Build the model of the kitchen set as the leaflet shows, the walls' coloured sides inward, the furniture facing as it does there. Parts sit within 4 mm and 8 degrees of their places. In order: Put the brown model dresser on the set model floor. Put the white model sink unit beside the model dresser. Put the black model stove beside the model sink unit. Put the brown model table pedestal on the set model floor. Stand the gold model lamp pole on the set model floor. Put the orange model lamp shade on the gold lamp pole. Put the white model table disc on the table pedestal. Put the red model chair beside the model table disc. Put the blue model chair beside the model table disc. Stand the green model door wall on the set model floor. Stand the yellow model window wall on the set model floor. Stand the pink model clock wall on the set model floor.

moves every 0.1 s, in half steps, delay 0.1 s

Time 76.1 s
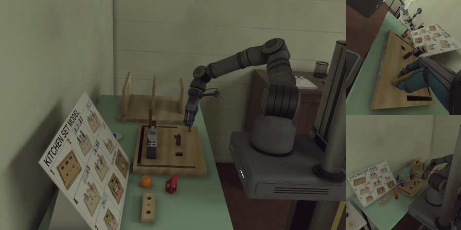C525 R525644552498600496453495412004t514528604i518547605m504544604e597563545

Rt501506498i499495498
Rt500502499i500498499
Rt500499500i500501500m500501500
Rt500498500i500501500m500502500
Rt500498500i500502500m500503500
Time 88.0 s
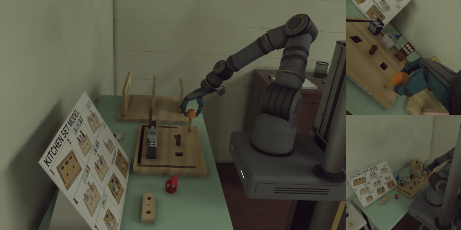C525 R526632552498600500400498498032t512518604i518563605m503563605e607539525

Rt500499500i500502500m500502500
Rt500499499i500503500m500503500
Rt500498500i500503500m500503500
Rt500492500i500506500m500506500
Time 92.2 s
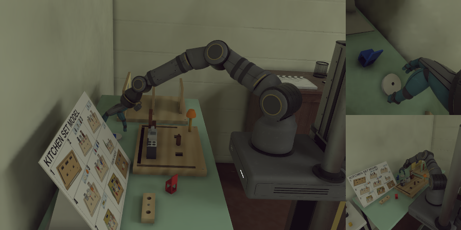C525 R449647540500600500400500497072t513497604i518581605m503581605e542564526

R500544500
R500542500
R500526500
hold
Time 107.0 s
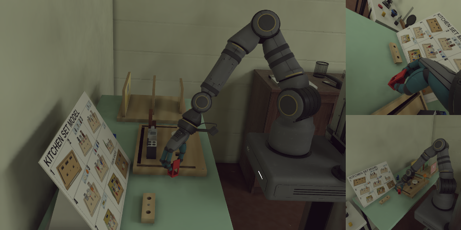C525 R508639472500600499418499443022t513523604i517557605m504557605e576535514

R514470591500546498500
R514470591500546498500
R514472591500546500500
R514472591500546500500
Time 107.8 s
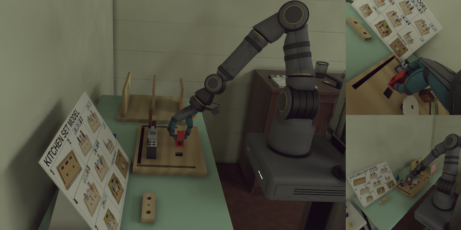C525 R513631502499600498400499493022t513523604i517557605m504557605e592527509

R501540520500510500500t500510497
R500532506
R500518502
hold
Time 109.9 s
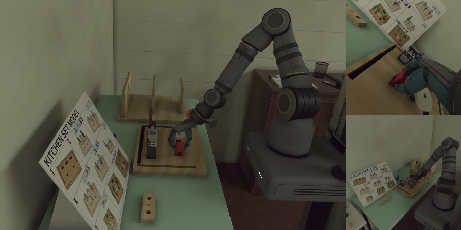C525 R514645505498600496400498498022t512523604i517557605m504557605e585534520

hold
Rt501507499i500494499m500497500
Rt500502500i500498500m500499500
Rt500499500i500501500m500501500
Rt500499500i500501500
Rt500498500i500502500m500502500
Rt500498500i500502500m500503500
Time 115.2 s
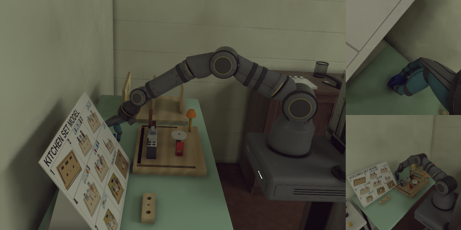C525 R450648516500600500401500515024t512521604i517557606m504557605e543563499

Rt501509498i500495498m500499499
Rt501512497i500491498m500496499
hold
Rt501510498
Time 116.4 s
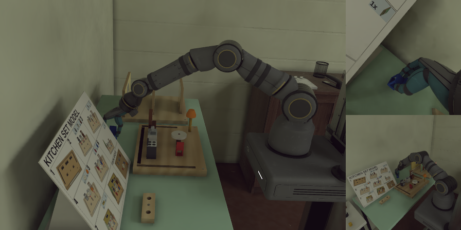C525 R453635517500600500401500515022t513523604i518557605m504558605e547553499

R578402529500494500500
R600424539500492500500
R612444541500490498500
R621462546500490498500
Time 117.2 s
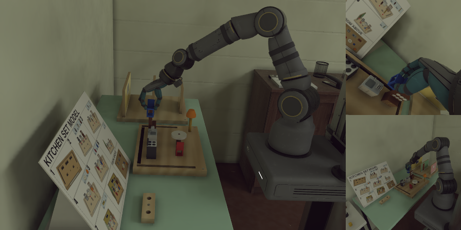C525 R490616531499600502400499506022t513523604i518557605m504558605e579529505

R617516544500488500500
R596540534
R572558527
R547574517
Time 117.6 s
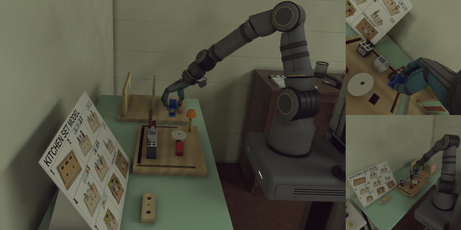C525 R509621537498600502400498501022t513523604i518557605m504558605e589527508

R529580512
R516574507
R506562502
R502538500
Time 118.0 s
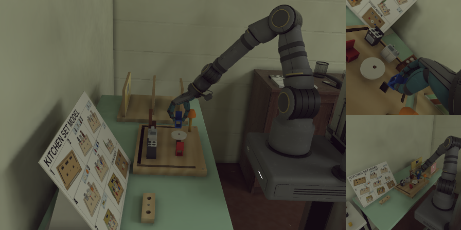C525 R513634539498600502400498501022t513523604i518557605m504558605e590532519

hold
R500504500
hold
R498500500
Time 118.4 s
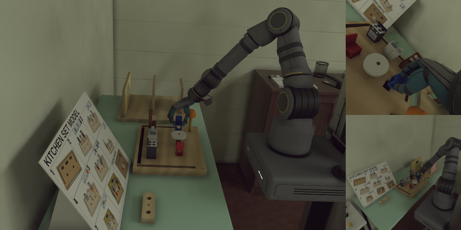C525 R513637539498600502400498501022t513523604i518557605m504558605e590534521

hold
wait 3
R500512500
R498526500
R498532500502498500500
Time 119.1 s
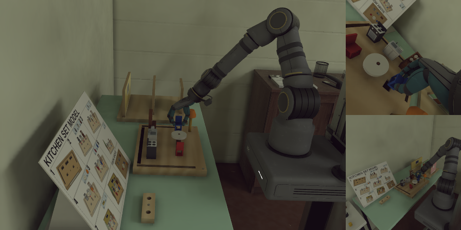C525 R513638539499600502400499501022t513523604i518557605m504558605e590535523

R498528500
R500520500
R500516500
R500514500
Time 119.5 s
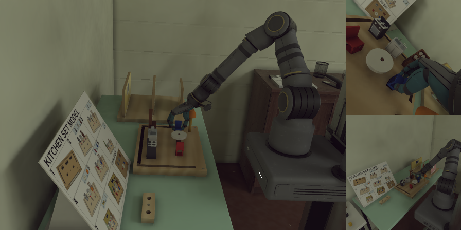C525 R513642539498600503400498500022t513523604i518557605m504558605e591538527

R498514500
hold
hold
R500500500
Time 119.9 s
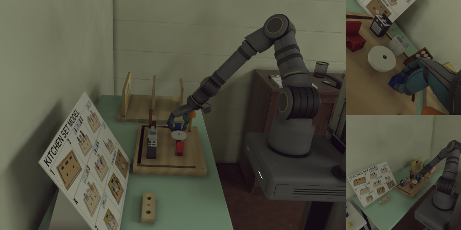C525 R513644539498600503400498500022t513523604i518557605m504558604e591540529

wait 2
Rt501508498i500494498
Rt500503500i500498500m500499500
Rt500499500i500501500m500501500
Rt500499500i500501500m500502500
Rt500498500i500502500m500502500
Rt500498500i500502500m500503500
Rt500495500i500505500m500504500
Rm500503500
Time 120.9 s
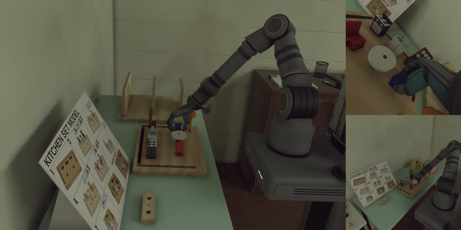C525 R513644539498600503400498500029t512519604i518560605m504562605e591540529

Rt500496500
hold
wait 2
R498474500
R500446500
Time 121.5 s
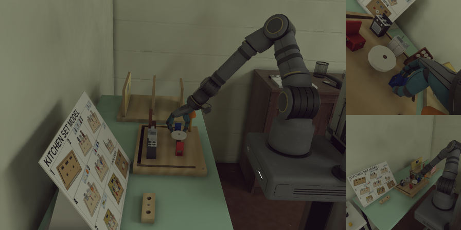C525 R513644539498600503400498500035t512516604i518563605m504563605e591540529

R500412500
R500394498
R498382500
R498384500
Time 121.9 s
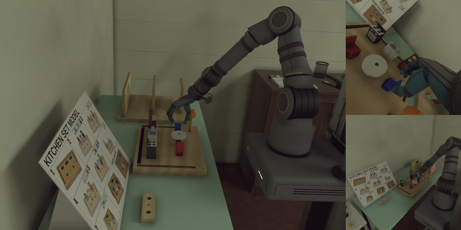C525 R513629539498600503400498500035t512516604i518563605m504563605e590528511

R500404500
R500430500
R500462500
hold
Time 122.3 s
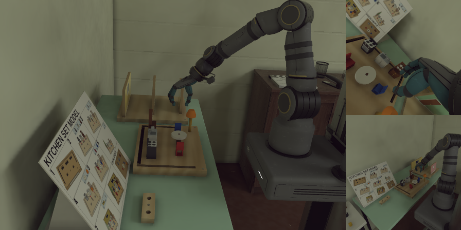C525 R513613539498600503400498500035t512516604i518563605m504563605e592524501

hold
hold
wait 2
B501497500
B502490500
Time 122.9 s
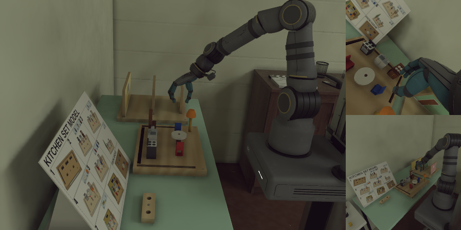C525 R513612539498600503400498500035t512516604i518563605m504563605e592524501

R498500502 B504478500
B506465500
B508454500
B510446500
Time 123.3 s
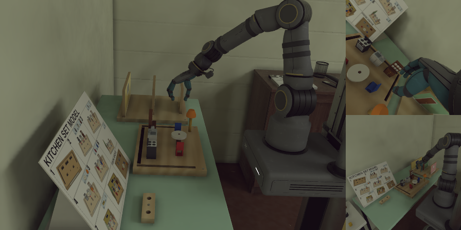C525 R511612549498600503400498500035t512516604i518563605m504563605e590524513

B511439500
B512434499
B512432499
B512432500
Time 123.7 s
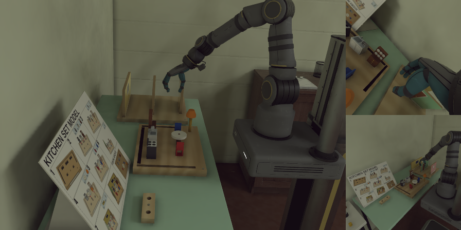C525 R505612574498600503400498500035t512516604i518563605m504563605e584524539

B512434500
B511438500
B510445500
B509454500
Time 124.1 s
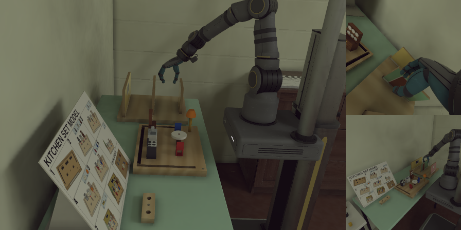C525 R500612601498600503400498500035t512516604i518563605m504563605e579524565

B507464500
B504475500
B502488500
hold
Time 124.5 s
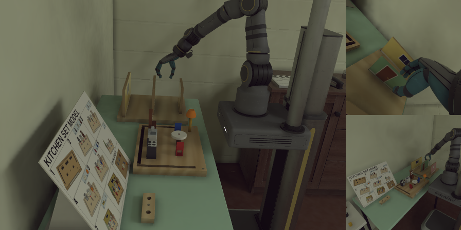C525 R497612615498600502400498500035t512516604i518563605m504563605e577524576

hold
hold
hold
hold
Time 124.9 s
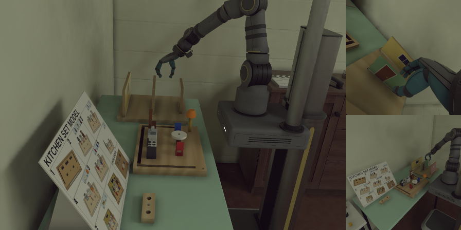C525 R497612614498600503400498500035t512516604i518563605m504563605e577524576

hold
R478498507498498500500t500504500i500496500m500497500
R453496513498498498500i500495500m500496500
R428502521496496498500t500501500i500498500m500499500
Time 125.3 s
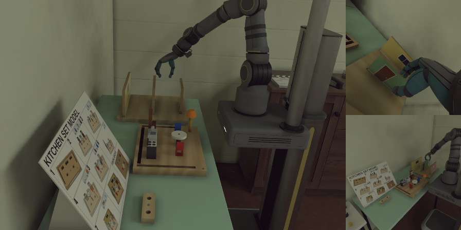C525 R494612615499600502400499499030t512518604i518561605m504561605e575525578

R422510523496496498500t501504499i500498499m500499500
R441526516496496498500t500501500i500499500m500499500
R467534508t500502500i500498500m500499500
R488528503t501506499i500495499m500498500
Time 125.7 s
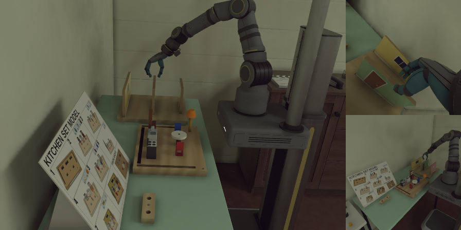C525 R483615618501600500400501497027t513520604i518559605m504560605e568530587

Rt501511497i500492498m500497499
Rt500500501i500500501m500501500
Rt499495501i500504501m500500501
hold
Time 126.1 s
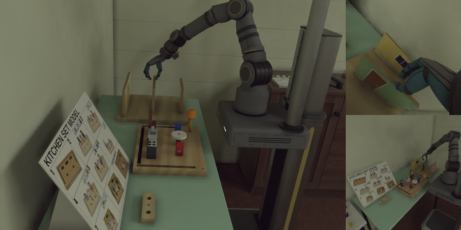C525 R483617618500600500400500497021t513523604i518556605m504559605e567531588

hold
hold
hold
R502518496
R506536494
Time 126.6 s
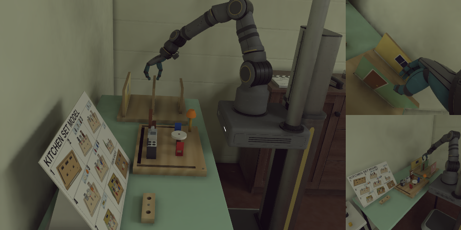C525 R483617618500600500400500497026t512520604i518559605m504559605e567531588

R506548494
R504546496
R500530498
R498514500
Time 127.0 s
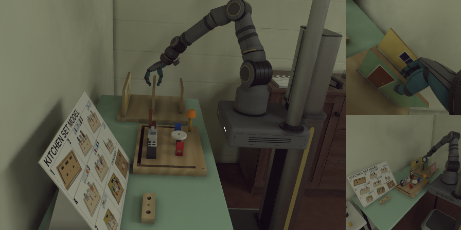C525 R484625617500600500400500497026t512520604i518559605m504559605e566533592

hold
Rt500502500i500498500m500497499
R500500500t500505500i500496500m500494499
Ri500496500m500495500
Rt500504500i500496500m500496500
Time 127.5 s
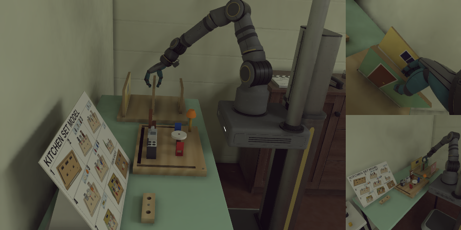C525 R484626618500600500400500497020t512522604i518556605m504555605e566533592

Rt500503500i500496500m500496500
Rt500503500i500496500m500495500
Rt500503500i500495500
Rt500503500i500495500m500496500
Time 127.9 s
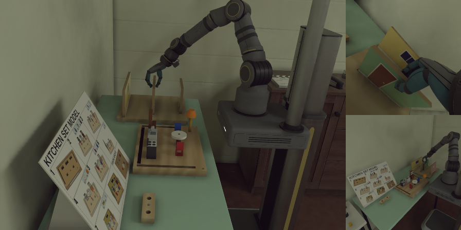C525 R484626618500600500400500497012t513526604i518552605m504550605e566533592

Rt500499500i500495500m499500500
hold
Rt501504499i500498499m500499499
Rt501510497i499497498m501497499
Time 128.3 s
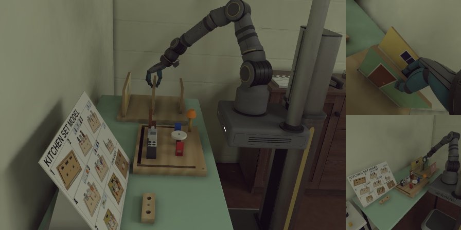C525 R484626617500600500400500497011t512525604i518548606m503549605e566533592

Rt501512497i499496498m501496499
Rt501510497m500497499
Ri500495498
Rt501508498
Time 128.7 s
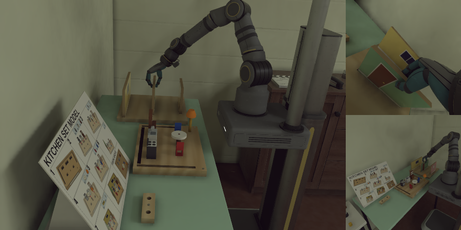C525 R484626618500600500400500497008t513528604i518548605m503548605e566533592

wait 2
R500478500
R500452498
R501420492
R501402480
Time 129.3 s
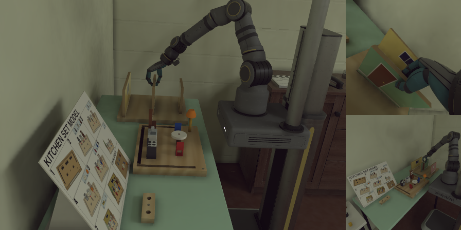C525 R484621617500600500400500497008t513528604i518548605m503548605e568531588

R505398460500492500500
R508408436500480500500
R512430413500468500500
R515450395500460500500
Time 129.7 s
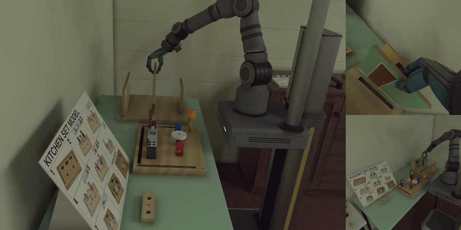C525 R485604609500600500400500490008t513528604i518548605m503548605e573525577

R516468381500456500500
R517480371500454502500
R517486367500454502500
R519488367500454500500
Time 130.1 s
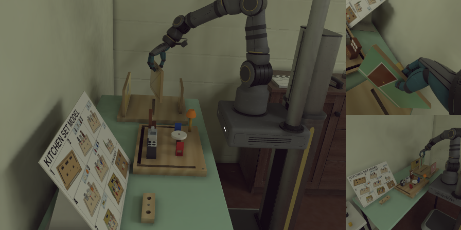C525 R488598588499600501406499465008t513528604i518548605m503548605e577522566

R519486369500454500500
R519486369500454500500
R519486369500454500500
R519486367500454500500
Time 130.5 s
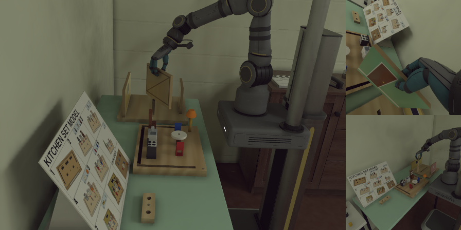C525 R491596565498600501420499440008t513528604i518548605m503548605e580521558

R517486367500454500500
R517486369500454502500
R519486369500454502500
R519486369500456500500t500508497m501496498
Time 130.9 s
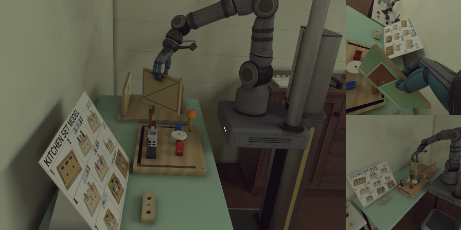C525 R494593541497600501440500420008t513528604i518548605m503548605e582522555

R519486369500456500500
R517486369500456500500
R517490371500454500500
R516494373500454500500e433510546
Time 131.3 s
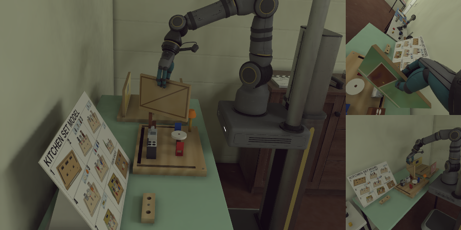C525 R497591517497600502464500407008t513528604i518548605m504548605e577522558

R516504383498454502500e415520549
R515514393498454502500e407528538
R512532409498460502500
R509548424500468500500
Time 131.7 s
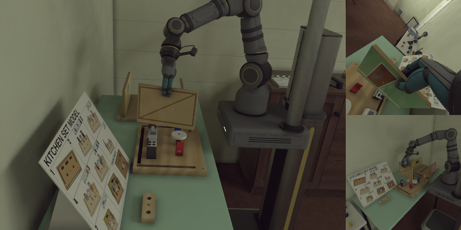C525 R500592496496600501492500400008t513528604i518548605m504548605e562526565

R506562442500480500500
R505570454
R506578468
R505582478
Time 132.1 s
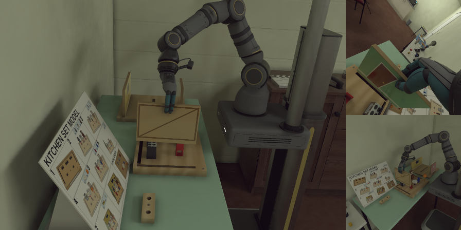C525 R501604486496600500504501400008t513528604i518548605m504548605e551532563

R501576490
R500562496
R500536500
R500516502
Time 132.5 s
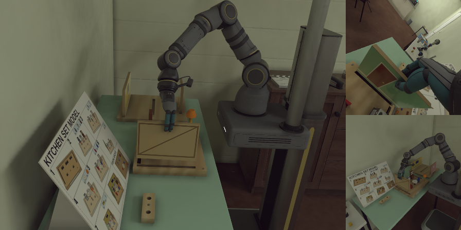C525 R502617483496600500504500400008t513528604i518548605m504548605e545535562

hold
hold
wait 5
R502502502498500502500
R504508504496498504500
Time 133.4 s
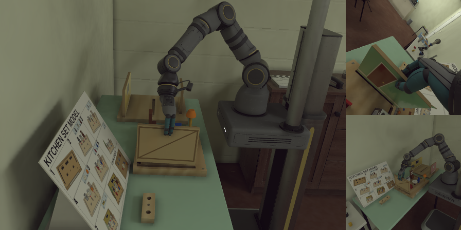C525 R502618483496600500504500400008t513528604i518548605m504548605e545536563

R504512504
R502514502
R502512500
R502512500
